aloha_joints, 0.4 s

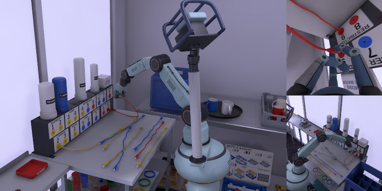R joints 26 36 78 1 26 -35, 639 -328 156, 48 -28 -83, 87 22 43, 19, tips 0 28 102, 12 1 145, -12 0 145. Torso joints 286. Base. Camera -283 1545 889, 33 -88 -33, -93 -36 2
[0.459, 0.624, 1.355, 0.019, 0.461, -0.609, 0.13, 0.000, 0.028, 0.102, 0.012, 0.001, 0.145, -0.012, 0.000, 0.145, 0.286, 0.000, 0.000, 0.000]

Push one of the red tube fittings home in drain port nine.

[0.451, 0.745, 1.159, -0.096, 0.525, -0.463, 0.03, 0.000, 0.028, 0.102, -0.008, -0.002, 0.134, 0.007, -0.002, 0.135, 0.286, 0.000, 0.000, 0.000]
